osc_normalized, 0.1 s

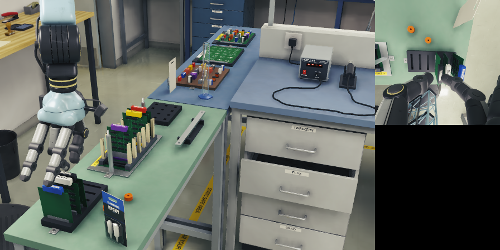R 326 -504 900, -6 -6 -100, -65 -76 8, 15, tips 0 -21 176, 30 125 157, 0 17 178, -30 123 159. Camera 258 -1472 1470, 32 83 -46, 93 -36 0

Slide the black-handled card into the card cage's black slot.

[-0.031, -0.005, -0.021, 0.003, -0.014, -0.003, 0.80, 0.000, 0.000, 0.000, 0.000, 0.000, 0.000, 0.000, 0.000, 0.000, 0.000, 0.000, 0.000]
